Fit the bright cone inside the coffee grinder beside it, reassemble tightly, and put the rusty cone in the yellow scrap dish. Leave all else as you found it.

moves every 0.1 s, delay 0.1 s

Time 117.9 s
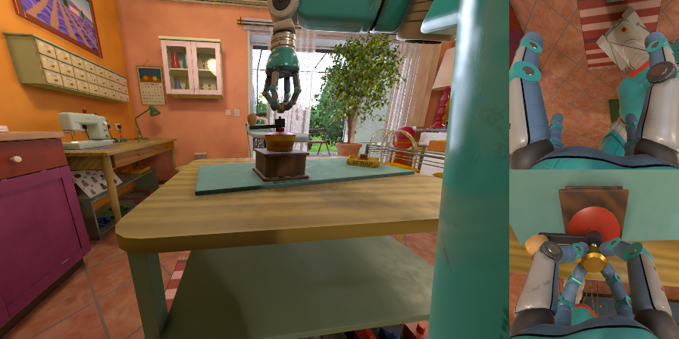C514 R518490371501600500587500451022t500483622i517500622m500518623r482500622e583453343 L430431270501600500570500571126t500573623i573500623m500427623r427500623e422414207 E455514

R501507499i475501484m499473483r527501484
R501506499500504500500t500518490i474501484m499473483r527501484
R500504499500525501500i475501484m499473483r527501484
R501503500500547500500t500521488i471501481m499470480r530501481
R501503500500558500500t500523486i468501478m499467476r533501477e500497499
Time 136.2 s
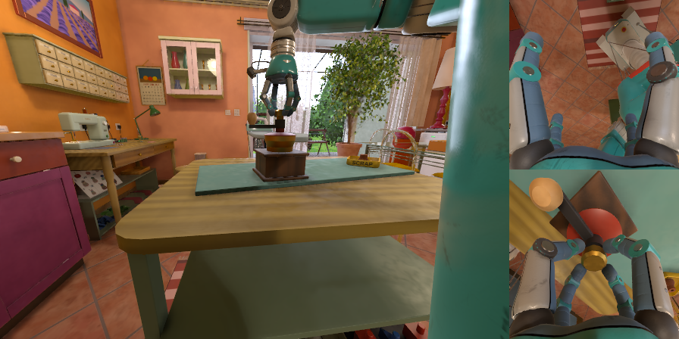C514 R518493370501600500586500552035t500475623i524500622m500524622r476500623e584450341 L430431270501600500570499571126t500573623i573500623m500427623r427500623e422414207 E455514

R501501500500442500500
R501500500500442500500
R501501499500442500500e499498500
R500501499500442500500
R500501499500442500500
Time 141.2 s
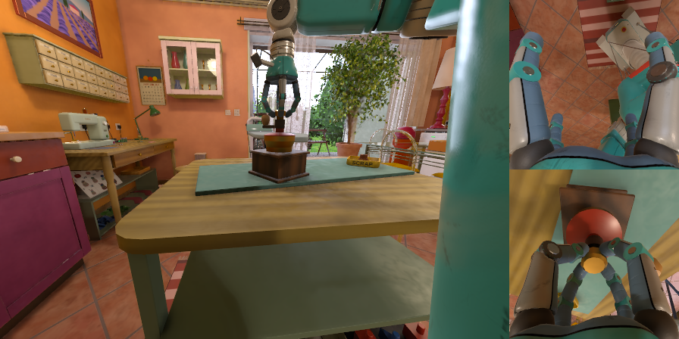C514 R518494370501600500504500600022t500483622i517500622m500518622r482500622e583451342 L430431270501600500570499571126t500573623i573500623m500427623r427500623e422414207 E455514

R501500500500502500500
R501499500500500500500
R501497500501499500500
R501495500501500500500
R501494500
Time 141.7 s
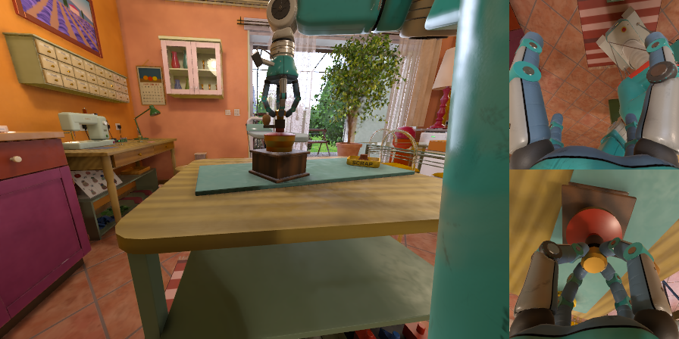C514 R518493370501600500501500600022t500483622i517500622m500518622r482500622e584451342 L430431270501600500570500571126t500573623i573500623m500427623r427500623e422414207 E455514

R501493499
R500492498
hold
Rt500524485m500466475
hold
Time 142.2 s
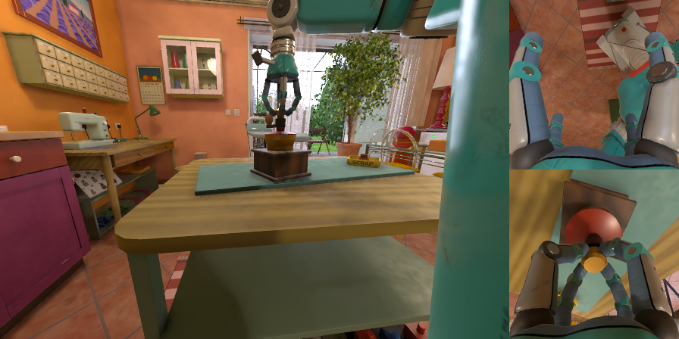C514 R518493370501600500502500600022t500483622i517500623m500518622r482500622e584451342 L430431270501600500570500571126t500573623i573500623m500427623r427500623e422414207 E455514

hold
hold
hold
hold
hold
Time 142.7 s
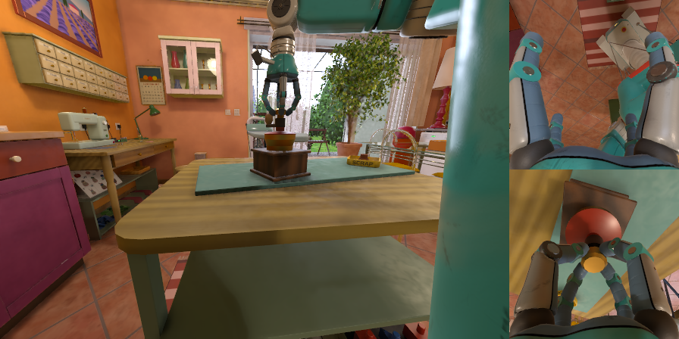C514 R518493370501600500502500600022t500483622i517500623m500518622r482500622e584451342 L430431270501600500570500571126t500573623i573500623m500427623r427500623e422414207 E455514

hold
hold
R501494498500492500500
R501493498500484500500
R500493499500472500500e498496499
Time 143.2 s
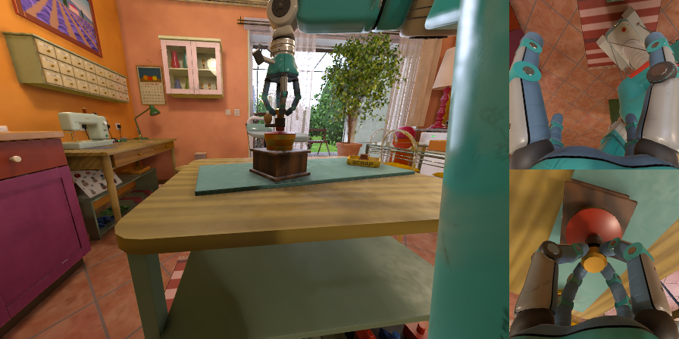C514 R518492370501600500491500600022t500483622i517500623m500518622r482500622e583451342 L430431270501600500570500571126t500573623i573500623m500427623r427500623e422414207 E455514

R500494499500462500500e498496499
R500494498500453500500e499498500
R501495498500447500500e499499500
R501495498501449500500
R501490498501456500500
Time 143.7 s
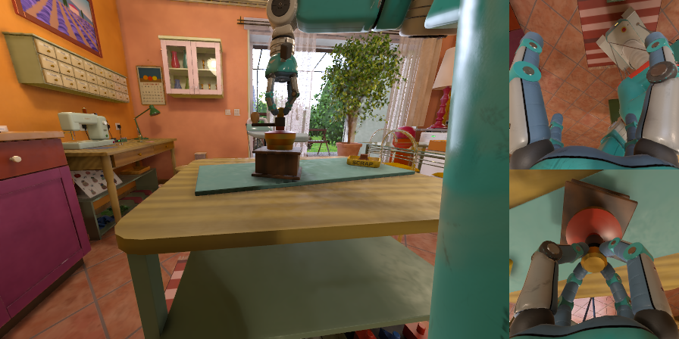C514 R518492370502600500420501560022t500483622i517500623m500518622r482500622e583451342 L430431270501600500570500571126t500573623i573500623m500427623r427500623e422414207 E455514

R500490498500467500500
R500493498500478500500
R501498498500489500500
R501499498
R501499498
